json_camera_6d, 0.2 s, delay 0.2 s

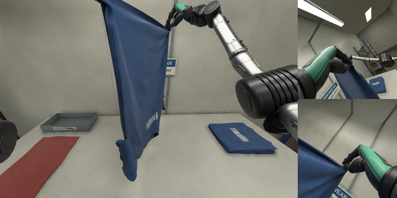R 98 -379 535, -48 9 87, -25 -97 -4, 0, tips 12 36 125, 23 44 124, 7 51 127, -10 43 56, -22 42 51. L -105 -221 216, 80 43 41, -55 80 25, 0, tips 14 -40 124, 24 -49 125, 7 -49 126, -10 -43 56, -22 -42 51. Base. Head -3 24. Camera 1437, 0 -90 -44
{"right": {"position": [0.098, -0.379, 0.535], "rotation": [-0.839, 0.239, -0.489, -0.254, -0.966, -0.037], "gripper": 0.000, "thumb": [0.012, 0.036, 0.125], "index": [0.023, 0.044, 0.124], "middle": [0.007, 0.051, 0.127], "ring": [-0.010, 0.043, 0.056], "little": [-0.022, 0.042, 0.051]}, "left": {"position": [-0.105, -0.221, 0.216], "rotation": [0.223, 0.429, -0.875, -0.552, 0.796, 0.249], "gripper": 0.000, "thumb": [0.014, -0.040, 0.124], "index": [0.024, -0.049, 0.125], "middle": [0.007, -0.049, 0.126], "ring": [-0.010, -0.043, 0.056], "little": [-0.022, -0.042, 0.051]}, "base": [0.000, 0.000, 0.000], "head": [-0.052, 0.419]}

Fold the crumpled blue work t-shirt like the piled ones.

{"right": {"position": [0.098, -0.380, 0.535], "rotation": [-0.839, 0.241, -0.488, -0.254, -0.966, -0.039], "gripper": 0.000, "thumb": [0.022, 0.083, 0.098], "index": [0.016, 0.026, 0.113], "middle": [0.003, 0.026, 0.111], "ring": [-0.010, 0.043, 0.056], "little": [-0.021, 0.041, 0.051]}, "left": {"position": [-0.106, -0.221, 0.215], "rotation": [0.224, 0.429, -0.875, -0.551, 0.797, 0.249], "gripper": 0.000, "thumb": [0.021, -0.083, 0.098], "index": [0.016, -0.027, 0.113], "middle": [0.003, -0.026, 0.111], "ring": [-0.010, -0.043, 0.056], "little": [-0.021, -0.041, 0.051]}, "base": [0.000, 0.000, 0.003], "head": [-0.052, 0.420]}
